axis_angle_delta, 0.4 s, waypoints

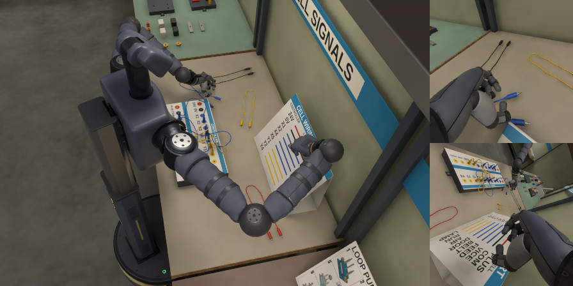R 458 -399 293, 27 5 -96, -14 99 1, 13, tips 17 27 106, 17 67 107, 6 43 74, -10 40 66, -22 39 60. L 489 261 46, 25 -37 -89, -83 -55 0, 12, tips 17 -28 106, 17 -66 108, 6 -43 74, -10 -40 66, -21 -39 60. Base. Camera -223 -896 1385, 33 52 -79, 85 -52 1

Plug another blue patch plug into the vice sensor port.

right position: 0.0 0.0 0.0; gripper: 1.3; thumb: 0.0 0.0 0.0; index: 0.0 0.0 0.0; middle: 0.0 0.0 0.0; ring: 0.0 0.0 0.0; little: 0.0 0.0 0.0
left position: 1.8 -0.8 -4.2; rotation: 0.82 0.56 -0.12 9.4; thumb: 0.0 0.1 0.1; index: 0.0 0.0 0.0; middle: 0.0 0.0 0.0; ring: 0.0 0.0 0.0; little: 0.0 0.0 -0.1
base: 0.0 0.0 0.0
